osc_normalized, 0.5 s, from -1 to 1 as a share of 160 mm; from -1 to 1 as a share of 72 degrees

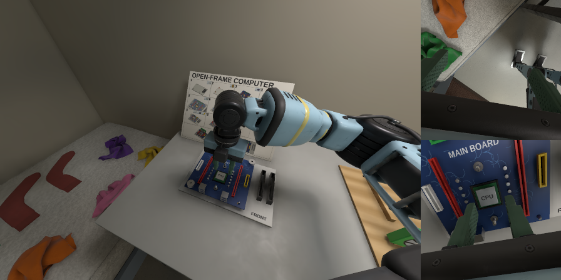R 489 -103 78, 0 0 -100, -55 -83 0, 38. L 358 460 102, -1 0 -100, 0 -100 0, 110. Base. Camera 221 -14 443, 74 -13 -66, -17 -99 0

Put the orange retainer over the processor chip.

[-0.286, -0.601, 0.165, -0.005, 0.003, -0.128, -0.08, 0.000, 0.000, 0.000, 0.000, 0.000, 0.000, -1.00, 0.000, 0.000, 0.000]
